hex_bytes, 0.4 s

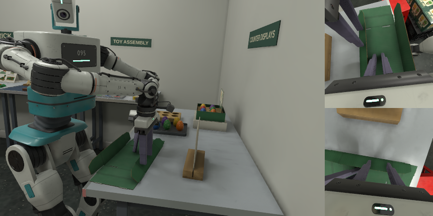R -40 381 783, 3 100 5, -22 6 -97, 59. L -79 402 882, -11 86 -51, -98 0 22, 18. Base. Camera 1200, 1 24 97, 100 -5 0

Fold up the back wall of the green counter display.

7BE80D8B4800800800886800819801800800800DAF800800800
